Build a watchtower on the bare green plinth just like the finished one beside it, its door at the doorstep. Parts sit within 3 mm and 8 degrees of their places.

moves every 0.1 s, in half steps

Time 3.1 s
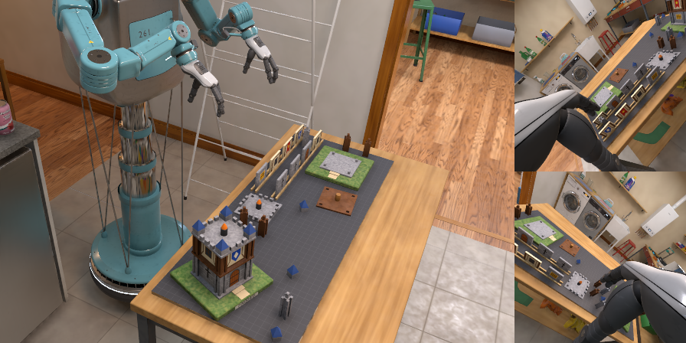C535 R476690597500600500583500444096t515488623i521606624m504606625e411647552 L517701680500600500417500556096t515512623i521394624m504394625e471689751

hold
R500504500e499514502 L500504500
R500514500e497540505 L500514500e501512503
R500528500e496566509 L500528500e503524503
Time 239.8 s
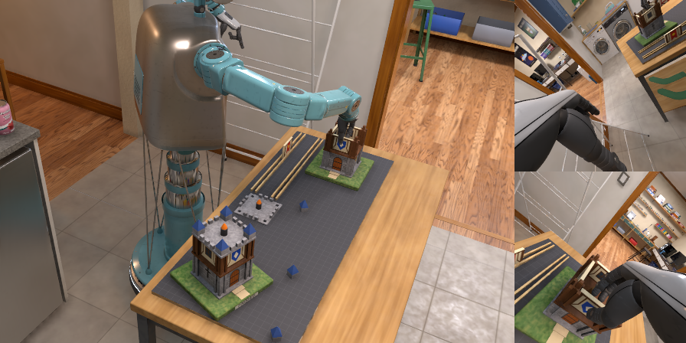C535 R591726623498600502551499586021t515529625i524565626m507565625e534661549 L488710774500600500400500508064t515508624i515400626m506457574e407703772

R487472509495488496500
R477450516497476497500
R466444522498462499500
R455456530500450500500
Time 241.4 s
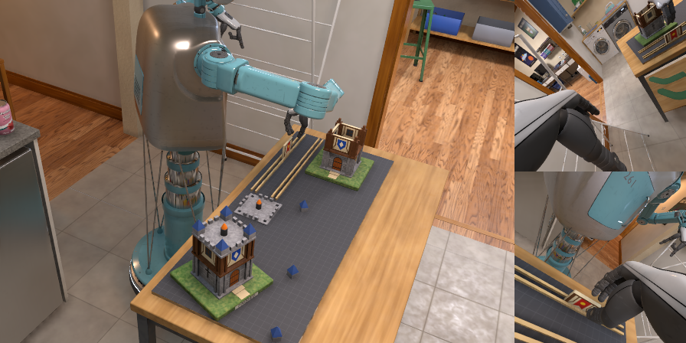C535 R552741649500600500418500558021t515529625i524565626m507565625e553669573 L488710774500600500400500507064t515508624i515400626m506457574e407703772

R465538523500462500500
R480522515500478500500
R490510507500490500500
hold
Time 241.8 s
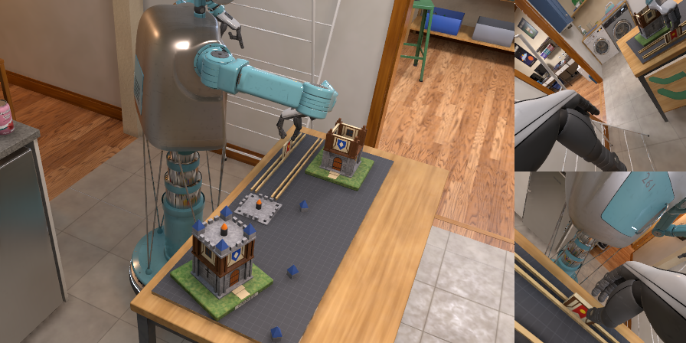C535 R548745652499600500411500545021t515529625i524565626m507565625e555672581 L488710774500600500400500508064t515508624i515400626m506457574e407703772

hold
hold
R501514498501500498500e500498500
R501528498
R501530498
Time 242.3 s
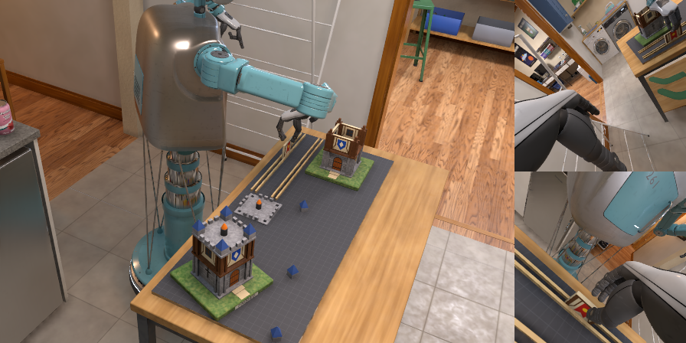C535 R548748652500600500411500545021t515529625i524565626m507565625e555673581 L488710774500600500400500508064t515508624i515400626m506457574e407703772

R501524498
R500514500
hold
hold
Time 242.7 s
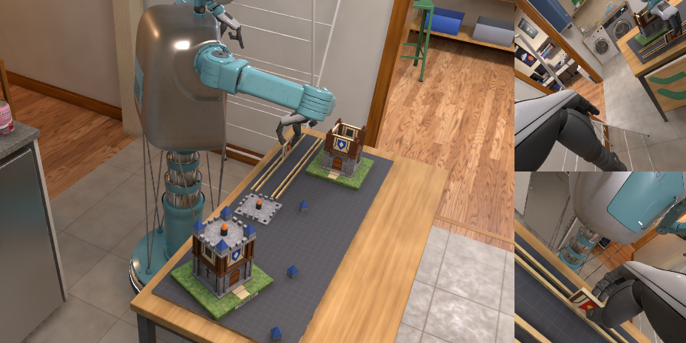C535 R548751652500600500411500545021t515529625i524565626m507565625e555675582 L488710774500600500400500508064t515508624i515400626m506457574e407703772

R500500500
Rt500505500i499495500m499497500
Rt500508500i499493500m499495500
Ri500492499m500495500
Rt500507499i500492499m500495500
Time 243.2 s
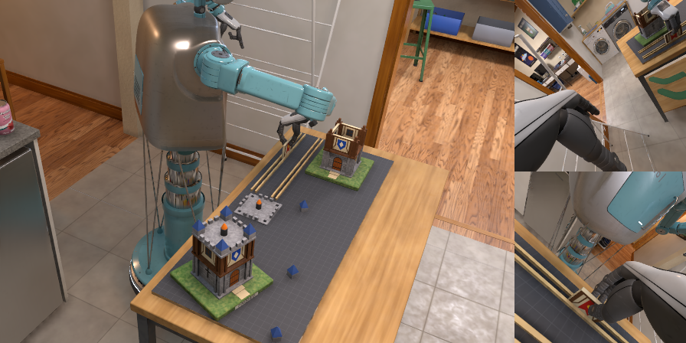C535 R548751652500600500411500545008t515536625i524558626m506560626e555675582 L488710774500600500400500508064t515508624i515400626m506457574e407703772

Rt500506500i500493500m500495500
Rt500501500i500499500m500494500
Rm500494500
Rt501508498i499495498m500499499
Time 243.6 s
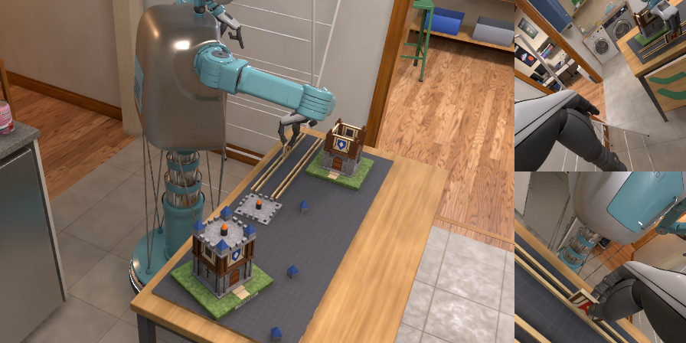C535 R548751652500600500411500545005t515535626i524556626m507556626e555674582 L488710774500600500400500508064t515508624i515400626m506457574e407703772

Rt501513496i499493498m500499498
Rt502517495i498492498m500497497
R500500500t501515495i498491497m499495497
R500492500
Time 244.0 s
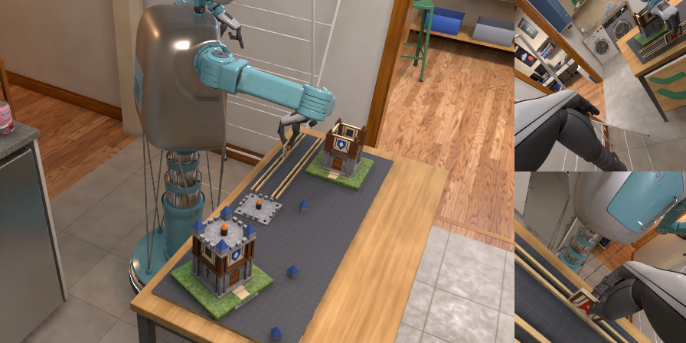C535 R548751651500600500411500545003t515538625i525556626m506557625e555675582 L488710774500600500400500508064t515508624i515400626m506457574e407703772

R503480499500502500500t501513496
R508460497500510500500
R513442495500522500500
R522436490500538500500e485464456
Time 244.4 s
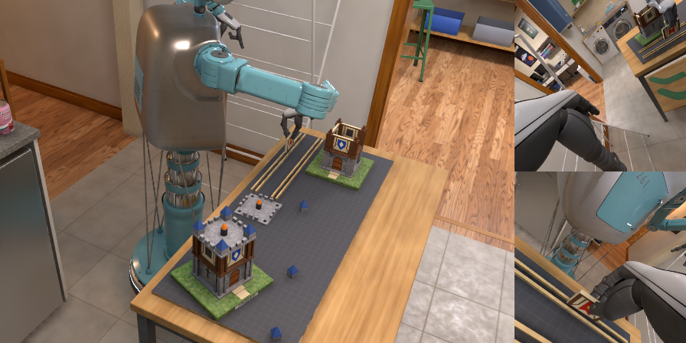C535 R551742651500600500416500555003t514538625i525555626m506557625e554671578 L488710774500600500400500508064t515508624i515400626m506457574e407703772

R533440486502552501500e479464446
R538444484502558501500e472468441
R539448483500558500500e471472445
R539446483500560500500e469472448
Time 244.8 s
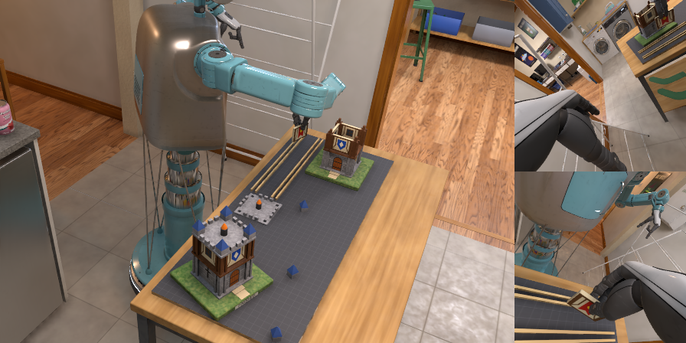C535 R558730647501600500446500584003t514538625i525555626m506557625e549664567 L488710774500600500400500508064t515508624i515400626m506457574e407703772

R538446484500562500500e470472455
R538444484500560500500
R538444484500560500500t503514495m500495498
R538446484502560501500
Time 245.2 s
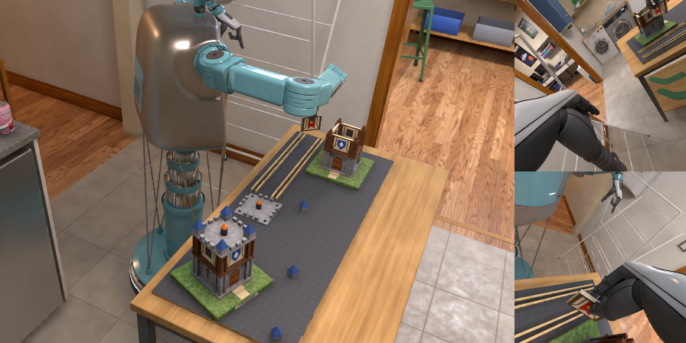C535 R567718644501600500488500599003t514538625i525555626m506557625e543658558 L488710774500600500400500508064t515508624i515400626m506457574e407703772

R538448484502560501500
R538452484499558502500
R538456484499560502500e481474484
R538470484500560500500
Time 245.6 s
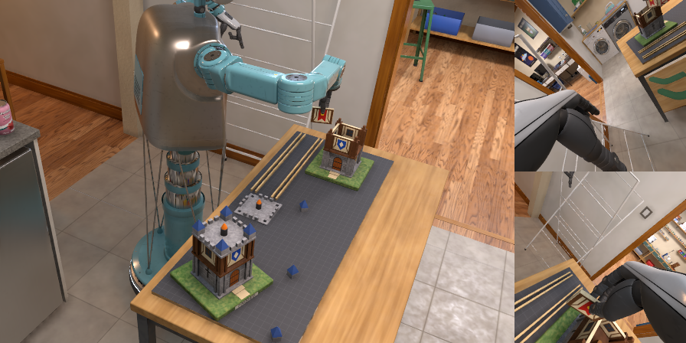C535 R575708640500600500531500595003t514538625i525555626m506557625e538654553 L488710774500600500400500508064t515508624i515400626m506457574e407703772

R538482484500560500500
R538490484500560500500
R538492484500560500500
R537494486500560500500
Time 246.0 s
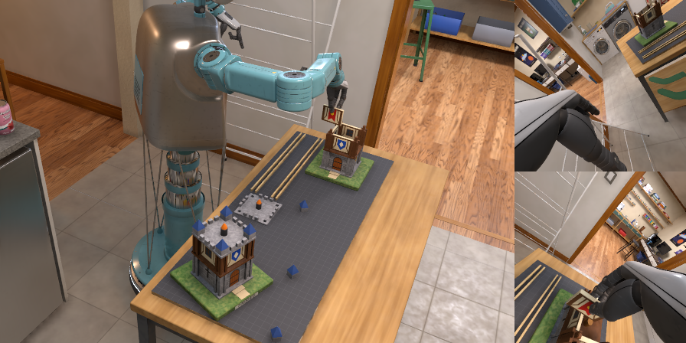C535 R583706637500600500568500573003t514538625i525555626m506557625e537652552 L488710774500600500400500508064t515508624i515400626m506457574e407703772

R537494486500560500500
R538494484500560500500e512484517
R538494484500560500500e516482523
R538492484500560500500e519484526
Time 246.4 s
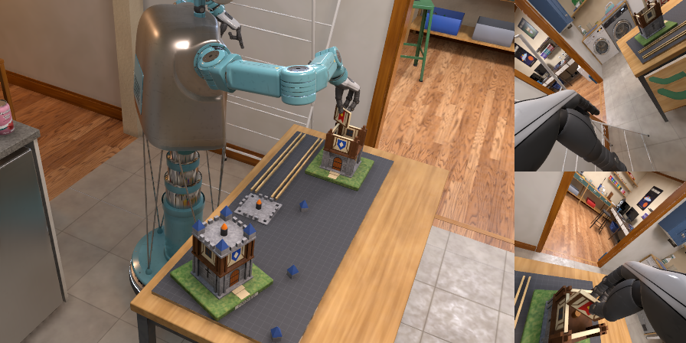C535 R591705633500600500593500537003t514538625i525555626m506557625e539649556 L488710773500600500400500507064t515508624i515400626m506457574e407703772

R540492485500562500500e522486530
R540494485500562500500e524484538
R538496484500560500500e524482540
R538500484500560500500e523482541
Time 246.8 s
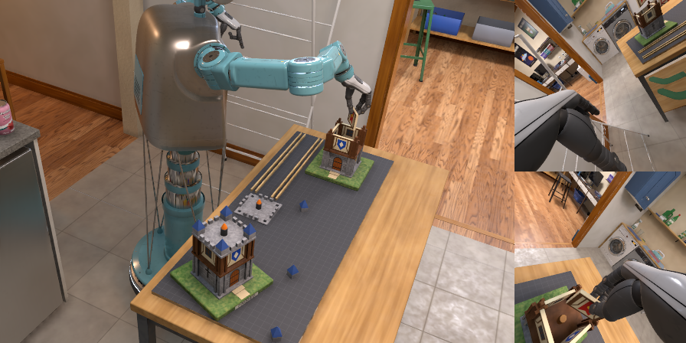C535 R599704630500600500600500494003t514538625i525555626m506557625e544646563 L488710774500600500400500508064t515508624i515400626m506457574e407703772

R535508485500558500500
R535520487500554500500
R529528489500546500500
R519524493498530499500
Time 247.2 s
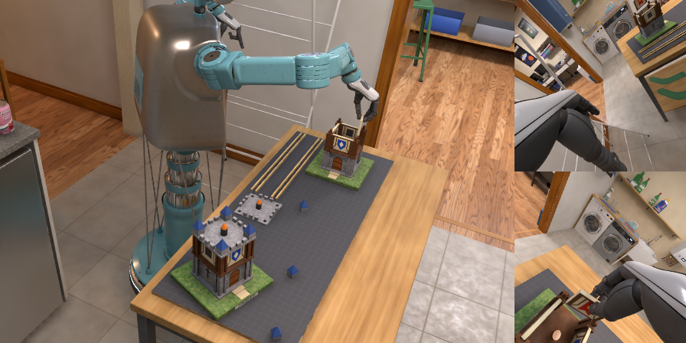C535 R606708627500600501591501458003t514538625i525555626m506557625e549646572 L488710774500600500400500507064t515508624i515400626m506457574e407703772

R509516495498514499500t504514496i497491497
R503508497
R500504500
R499500502501500498500
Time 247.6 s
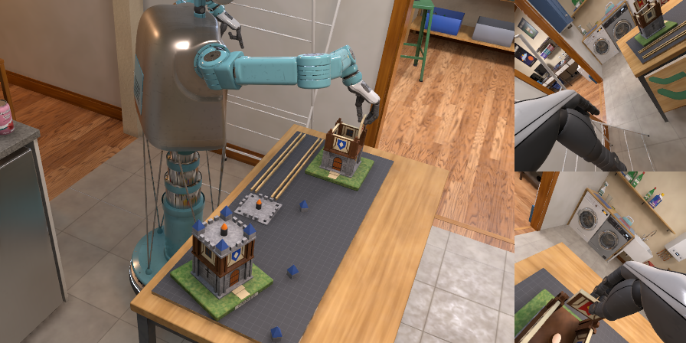C535 R606710627500600500589500455003t515538625i524555626m506557625e551647574 L488710774500600500400500508064t515508624i515400626m506457574e407703772

hold
R500500500
hold
R500502500502506501500
R500502500503512499500
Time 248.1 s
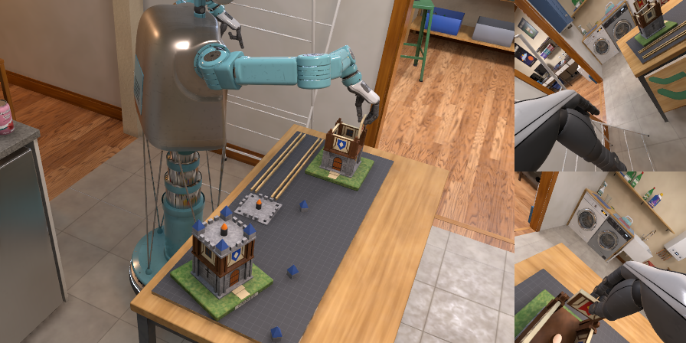C535 R606710627500600501588500453003t515538625i524555626m506557625e551647574 L488710774500600500400500508064t515508624i515400626m506457574e407703772

R499502502503514497500
R499502502503514497500
hold
R500502500
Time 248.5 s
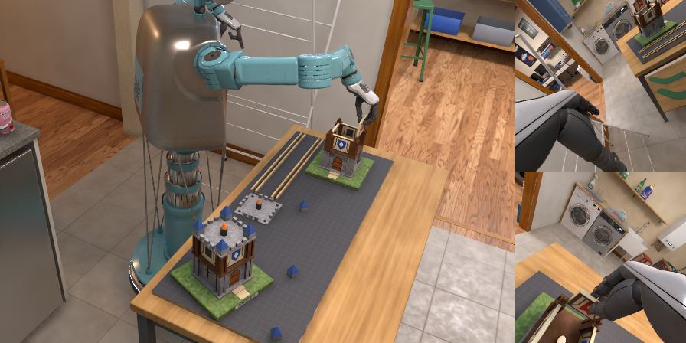C535 R606710627502600503584500446003t515538625i524555626m506557625e551647575 L488710774500600500400500508064t515508624i515400626m506457574e407703772

R500504500
R500508500
R500510500
R500510500
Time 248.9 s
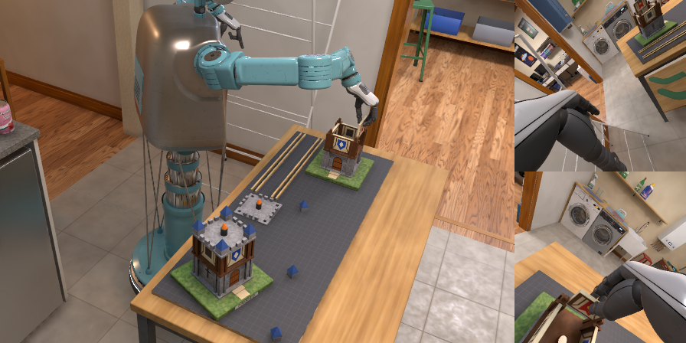C535 R606712627502600503584500446003t515538625i524555626m506557625e552648576 L488710774500600500400500508064t515508624i515400626m506457574e407703772

hold
R500502500
hold
hold
R500506500
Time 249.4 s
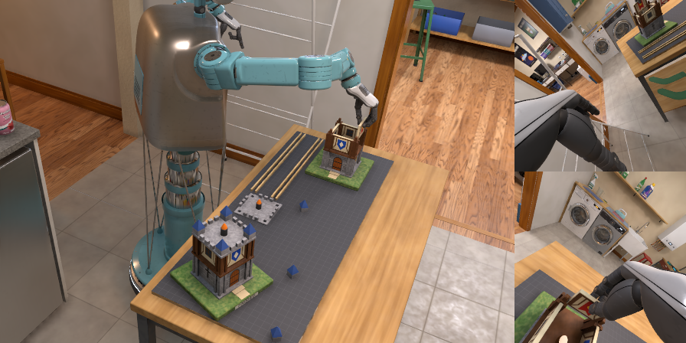C535 R606713627502600503584500446003t515538625i524555626m506557625e552648576 L488710774500600500400500508064t515508624i515400626m506457574e407703772

R500516500502502501500
R500532500e503506503
R500546500
R500552500
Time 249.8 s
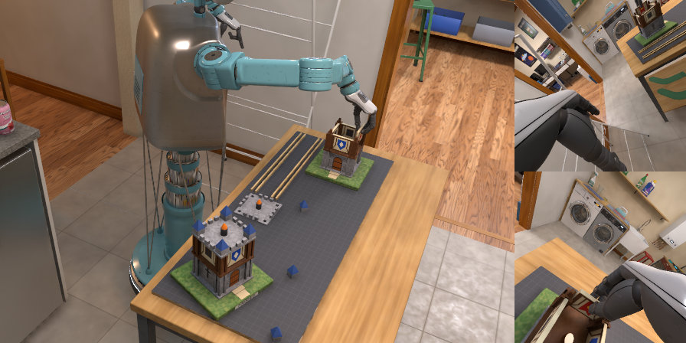C535 R606720628502600504584501445003t515538625i524555626m506557625e553650576 L488710774500600500400500508064t515508624i515400626m506457574e407703772

R500550500
R500536500
R498518499
R500506500
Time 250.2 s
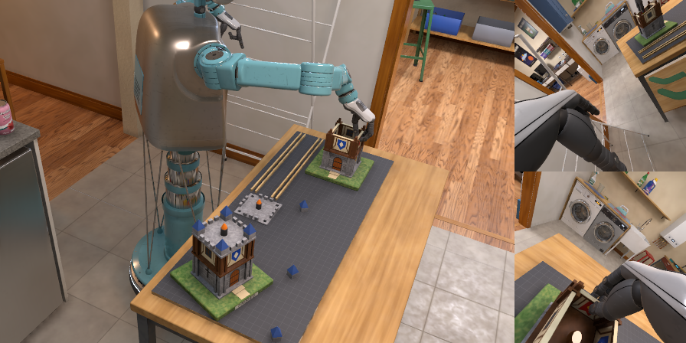C535 R606726627502600504584500445003t515538625i524555626m506557625e554654577 L488710774500600500400500508064t515508624i515400626m506457574e407703772

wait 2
Rt503510497i499493498m500497499
Rt501504499i500498499m500499500
Rt500499500i500501500m500501500
Rt500499500m500501500
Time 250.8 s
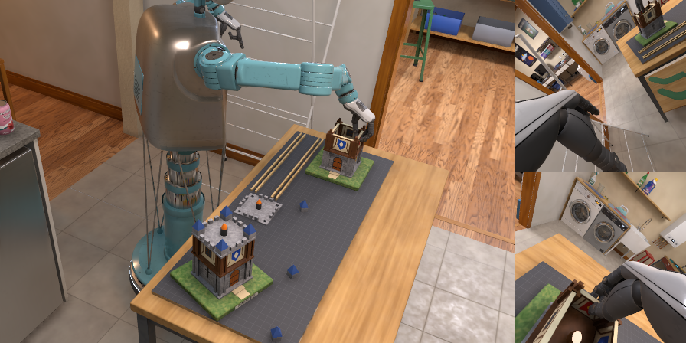C535 R606726627502600504584500445006t514536625i524556626m506558626e554654577 L488710774500600500400500508064t515508624i515400626m506457574e407703772

Rt500498500i499502500m500502500
Rt500498500i499503500m500503500
Rt500494499i499507499m500506499
Rt501491499i500510499m500510500
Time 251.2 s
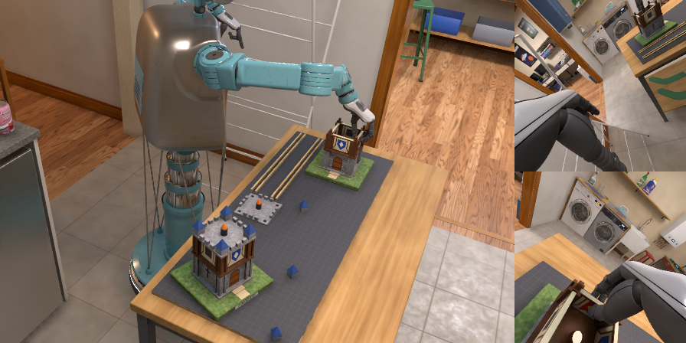C535 R606727627502600504584500445014t514532625i523561626m506563625e554654577 L488710774500600500400500508064t515508624i515400626m506457574e407703772

Rt501490499i500510499m500510500
Rm500506500
Rt500497500m500501500
Rm500498500
hold
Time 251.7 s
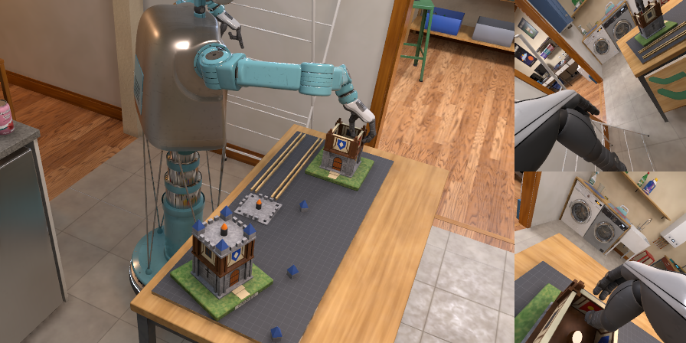C535 R606727627502600504584500445030t515524625i523569625m506569625e554654577 L488710774500600500400500508064t515508624i515400626m506457574e407703772

Rm500499500
R498498499
R496492498495498502500
R491482496492494503500
R478458485495484502500
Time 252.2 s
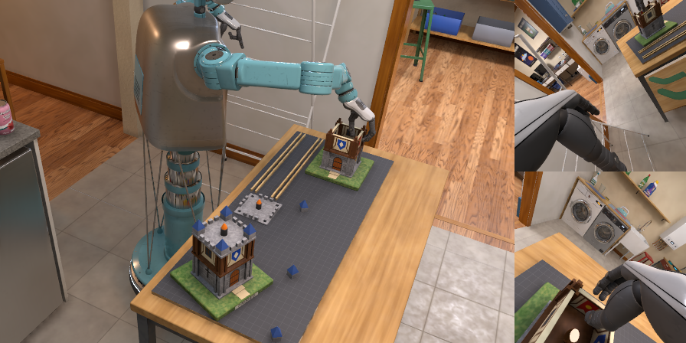C535 R605725627501600501585500447030t515524625i523569625m506569625e553653577 L488710774500600500400500508064t515508624i515400626m506457574e407703772

R461438471497474501500
R437448451499458502500e441480402
R418476438499446502500
R408508431500438500500
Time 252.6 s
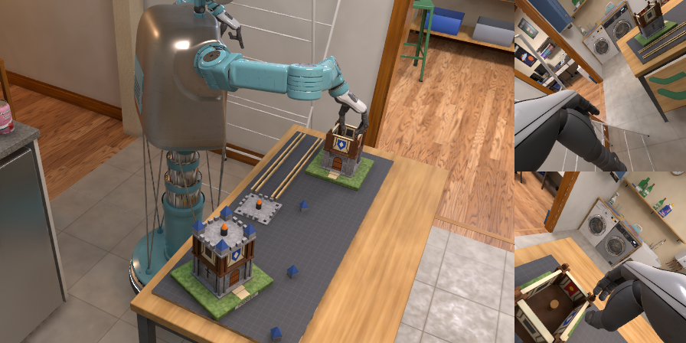C535 R593715618500600499596500473030t515524625i523569625m506569625e542650558 L488710774500600500400500508064t515508624i515400626m506457574e407703772

R406530432502436501500
R406544432501438503500
R406548432499438502500
R406550432499438502500
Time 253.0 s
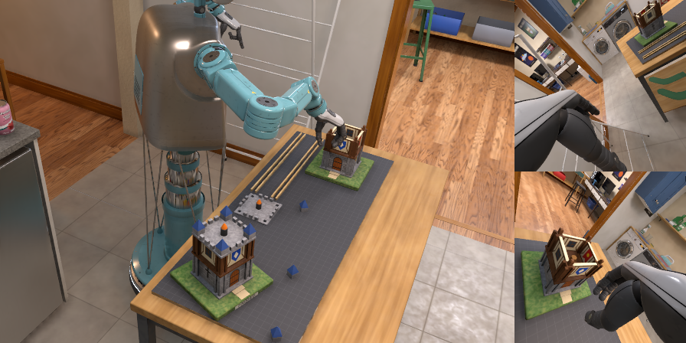C535 R573723604500600500598500519030t515524625i523569625m506569625e513667535 L488710774500600500400500508064t515508624i515400626m506457574e407703772

R407548430500438500500
R408548431499438502500
R410548432499438502500
R415546436500440500500e399452500 Le500500500
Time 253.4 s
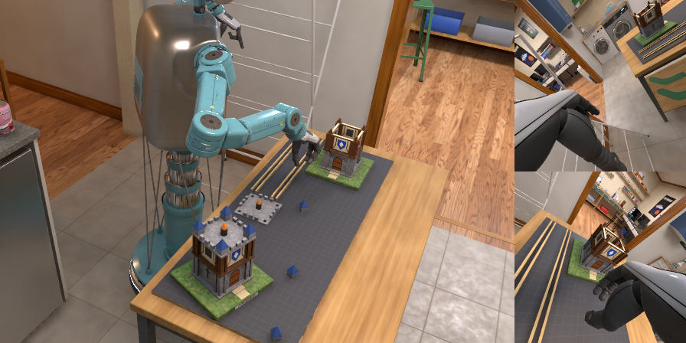C535 R553733590500600500580500560030t515524625i523569625m506569625e479676531 L488710774500600500400500508064t515508624i515400626m506457574e407703772

R419542436498444499500e426438503
R418542434497444501500e437464508
R416544435499442502500e441496513
R418544440500442500500e449512514
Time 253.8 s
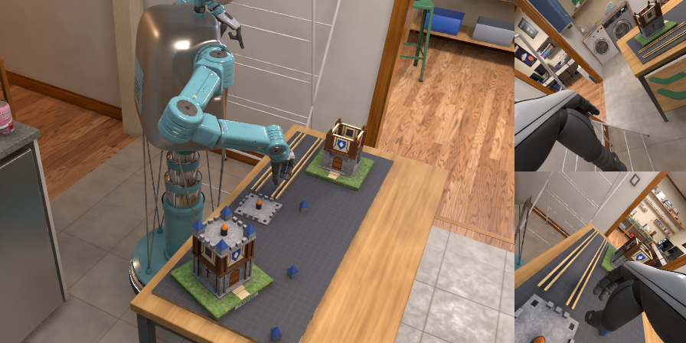C535 R535742577500600499550501587030t515524625i523569625m506569625e463668533 L488710774500600500400500508064t515508624i515400626m506457574e407703772

R423540447500446500500e464512512
R440530459500458500500e481510509
R465518475499474502500e492506503
R485510489499486502500
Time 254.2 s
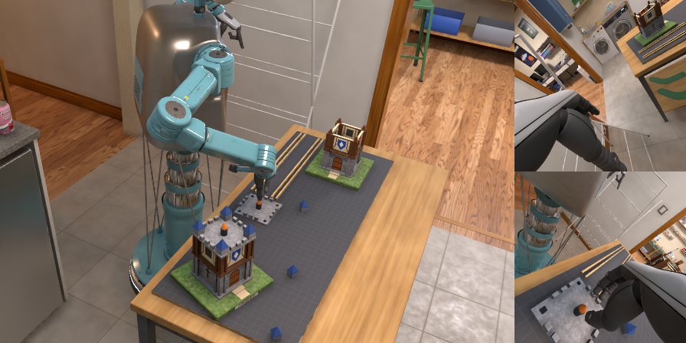C535 R523749568501600500522500597030t515524625i523569625m506569625e457670535 L488710774500600500400500508064t515508624i515400626m506457574e407703772

R495504497
hold
hold
hold
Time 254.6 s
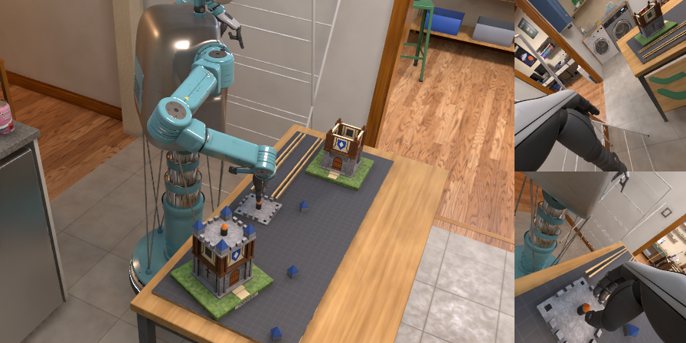C535 R522749568500600500520500598030t515524625i523569625m506569625e458670535 L488710774500600500400500508064t515508624i515400626m506457574e407703772

R500512500
R500526500500502500500
R500540500
R500546500
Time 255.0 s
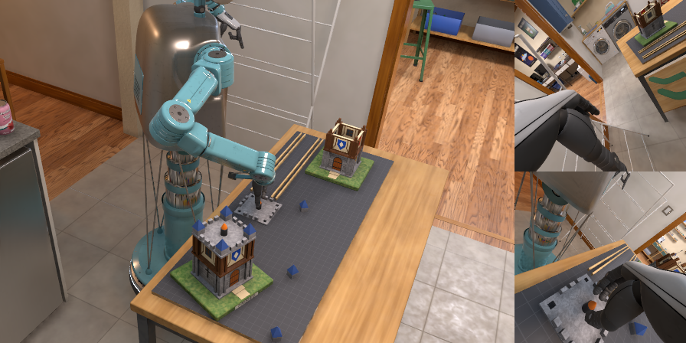C535 R522755568500600500521500598030t515524625i523569625m506569625e459672534 L488710774500600500400500508064t515508624i515400626m506457574e407703772

R500536500
R500518500
R500506500
R500502500
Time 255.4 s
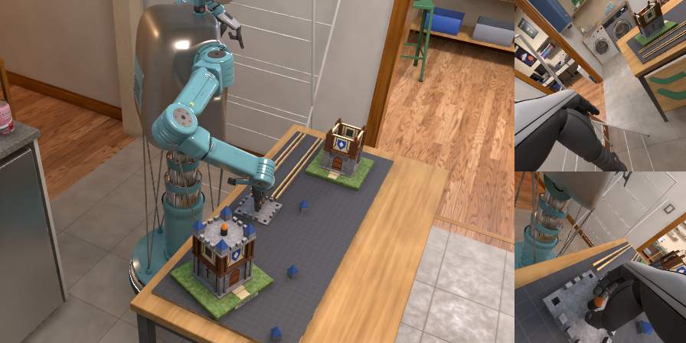C535 R522759568500600500521500598030t515524625i523569625m506569625e461674534 L488710774500600500400500508064t515508624i515400626m506457574e407703772

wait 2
Rt500503500i500498500m500497500
Rt500506500i500496500m500495500
Rm500495500
Rt500505500i500496500m500495500
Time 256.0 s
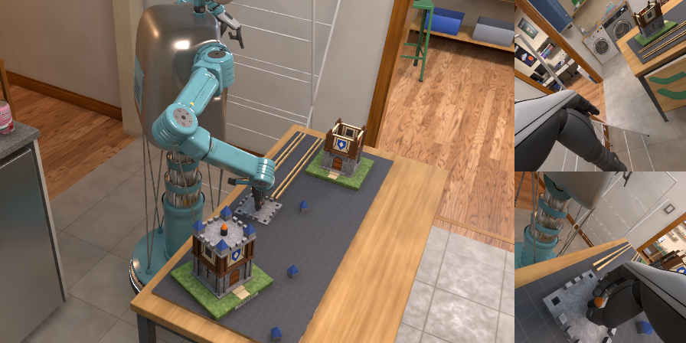C535 R522759568500600500521500598020t515530625i523566625m506564625e461674534 L488710774500600500400500508064t515508624i515400626m506457574e407703772

Rt500505500i500496500m500495500
Rt500505500i500496500m500495500
Rt500505500i500496500m500495500
Rt500500499i500495500m500499500
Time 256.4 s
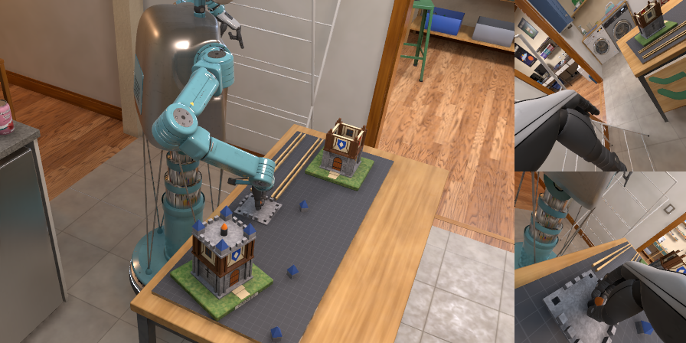C535 R522759568500600500521500598012t515533625i523561625m507559626e461674534 L488710774500600500400500508064t515508624i515400626m506457574e407703772

Rt500499499i500495500
Rt500505499i500499500m500497499
Rt501514497i500498499m500494498
Rt502518495i499496498m499492497
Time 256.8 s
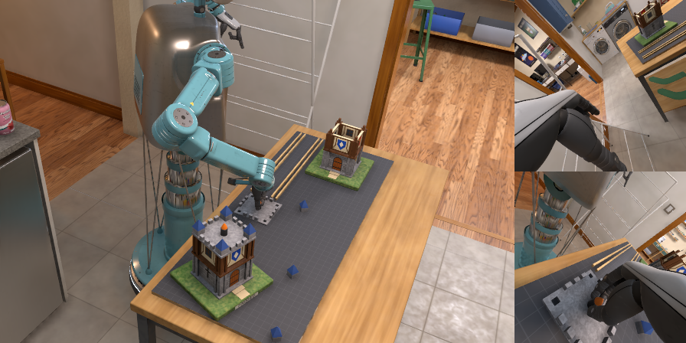C535 R522759568500600500521500598010t515534625i524560626m507559626e461674534 L488710774500600500400500508064t515508624i515400626m506457574e407703772

Ri499495498
R503494503t501515495i499493497m499491496
R509484509
R527468523
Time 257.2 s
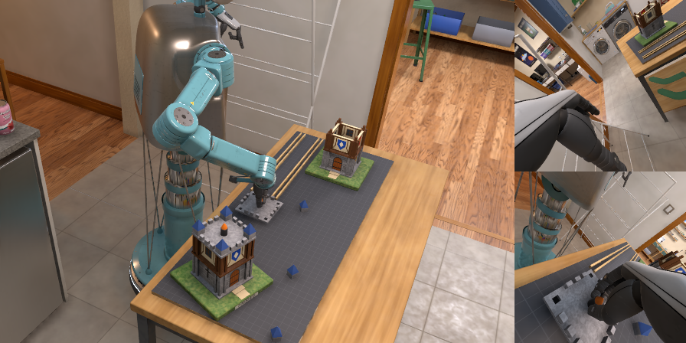C535 R523757569500600500521500598009t516535624i524560625m506558626e462673534 L488710773500600500400500508064t515508624i515400626m506457574e407703772

R543452540
R563438555t501516495i498493498e550496488
R573430567t501517494i498492498m500491496
R578428569503500499500t501519493i498491497m500490495
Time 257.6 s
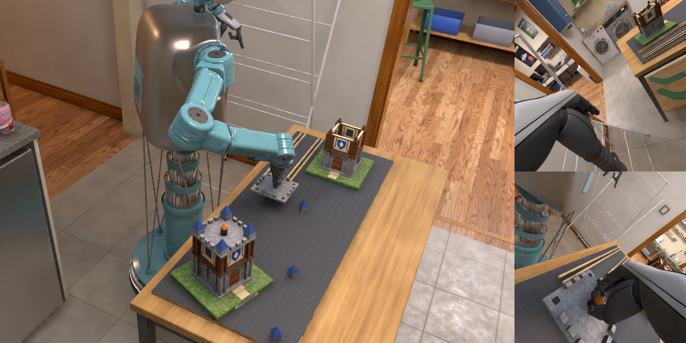C535 R537744581500600499521501598008t516536624i524560626m506557625e472671531 L488710774500600500400500508064t515508624i515400626m506457574e407703772

R576430570t501520493i498490496
R576430570t501519493i498489496
R576430568
R576430568
